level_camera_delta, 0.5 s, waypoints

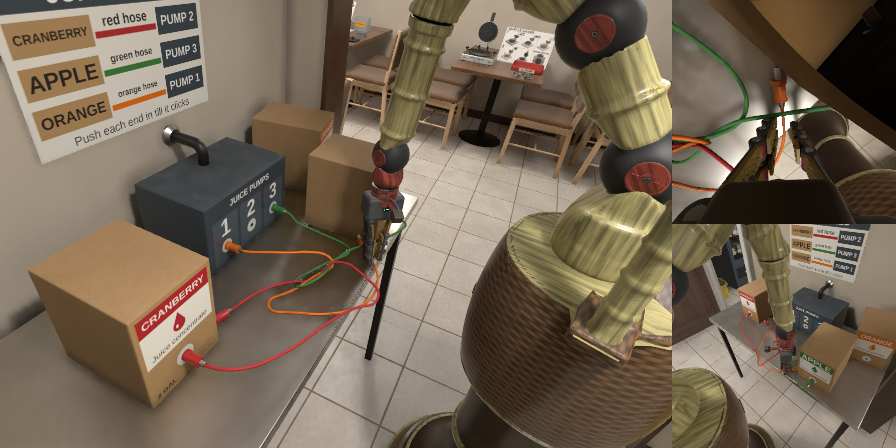R 159 658 802, 1 100 -4, 94 1 33, 20. Base. Camera 686, 5 58 81, 100 -9 0

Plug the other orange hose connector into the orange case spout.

R501510499 B500500500
